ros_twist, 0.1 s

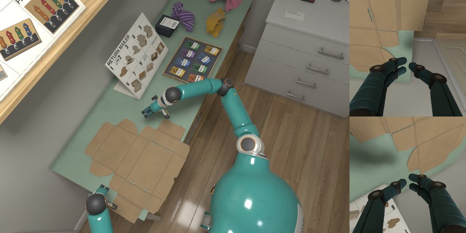R 628 -217 989, 58 23 -78, 19 89 41, 4, tips 0 -11 145, 12 10 147, -12 10 147. L 626 240 983, 38 -7 -92, 4 100 -5, 4, tips 0 11 146, 12 -10 147, -12 -10 147. Base. Camera 218 178 2032, 23 -37 -90, -90 -43 -5

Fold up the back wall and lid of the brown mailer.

right_twist: {linear: {x: -0.032, y: -0.016, z: -0.025}, angular: {x: -0.48, y: 0.27, z: 0.32}}
right_gripper: {position: 0.004}
right_thumb: {thumb_x: 0.000, thumb_y: 0.000, thumb_z: 0.000}
right_index: {index_x: 0.000, index_y: 0.000, index_z: 0.000}
right_middle: {middle_x: 0.000, middle_y: 0.000, middle_z: 0.000}
left_twist: {linear: {x: 0.000, y: 0.000, z: 0.000}, angular: {x: 0.00, y: 0.00, z: 0.00}}
left_gripper: {position: 0.004}
left_thumb: {thumb_x: 0.000, thumb_y: 0.000, thumb_z: 0.000}
left_index: {index_x: 0.000, index_y: 0.000, index_z: 0.000}
left_middle: {middle_x: 0.000, middle_y: 0.000, middle_z: 0.000}
cmd_vel: {linear: {x: 0.000, y: 0.000}, angular: {z: 0.00}}
